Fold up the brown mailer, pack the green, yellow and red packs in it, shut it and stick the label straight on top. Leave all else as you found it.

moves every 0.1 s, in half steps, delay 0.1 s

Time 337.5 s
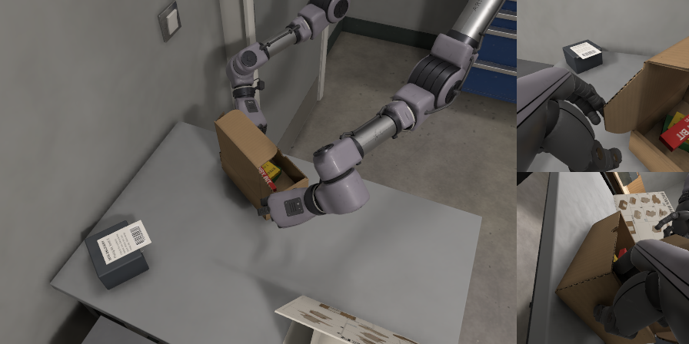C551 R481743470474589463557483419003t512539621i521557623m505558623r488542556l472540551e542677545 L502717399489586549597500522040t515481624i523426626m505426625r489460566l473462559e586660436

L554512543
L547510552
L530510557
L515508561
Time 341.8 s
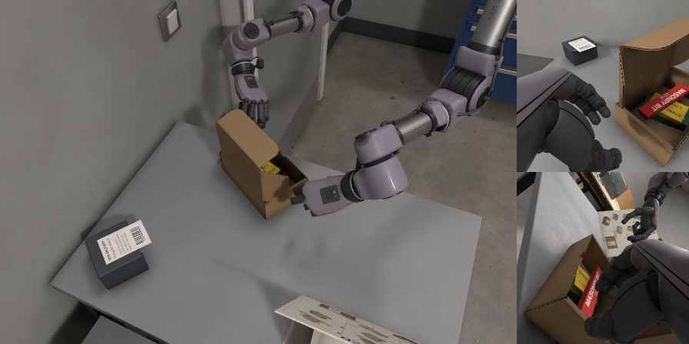C551 R483724474480588457557475422034t515522625i523572625m505571625r489540566l473537559e545679553 L519712402490587549597499523040t515481624i523426626m505426625r489460566l473462559e604671441

R456444562509524481500 L397452482496502489500
R462454539510524475500 L403468501494506487500
R460460520510526475500 L407480514494510487500
R459466506510526475500 L439492517495508491500
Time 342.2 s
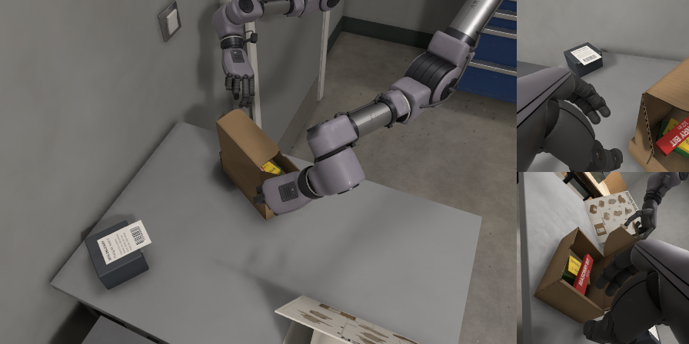C551 R475713488484593466541474412042t515519625i523575625m505575625r489540566l473537559e538679566 L498703399497588547597492521042t515482624i523425626m505425625r489460566l473462559e580657436

R464472497510526473500
R467476489510528473500 L502502500
R466478485510528475500 L500500500
R463480478510528475500
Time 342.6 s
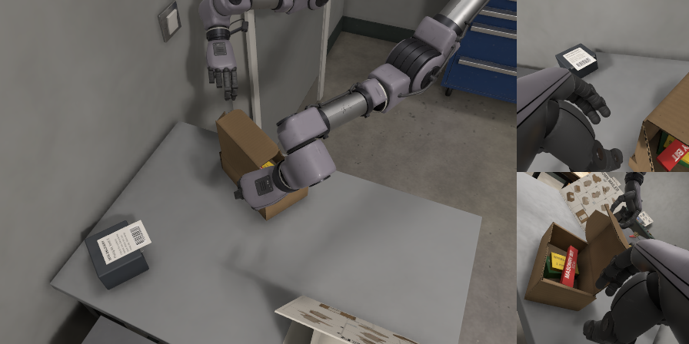C551 R467707489497597475518476405042t515519625i523575625m505575625r489540566l473537559e531676563 L491702401503589546598488518042t515482624i523425626m505425625r489460566l473462559e572650436

R465482476510526475500
R468484473510526475500
R471486467510528475500 L500500498
R471488463510528475500
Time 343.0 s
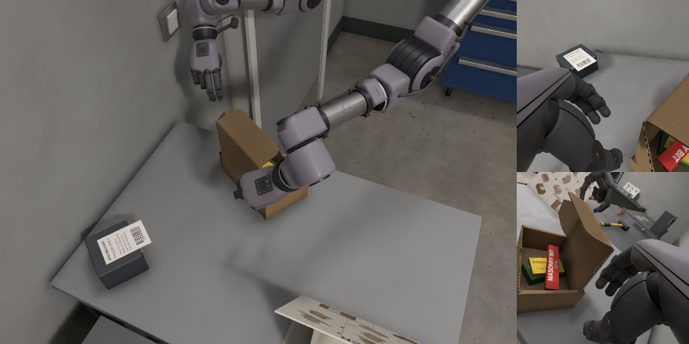C551 R460703484511598481495481402042t515519625i523575625m505575625r489540566l473537559e524673555 L491702401502589546598488518042t515482624i523425626m505425625r489460566l473462559e572650436

R472488459510528475500
R472488455510528477500
R477492452510526477500
R480496446512526476500
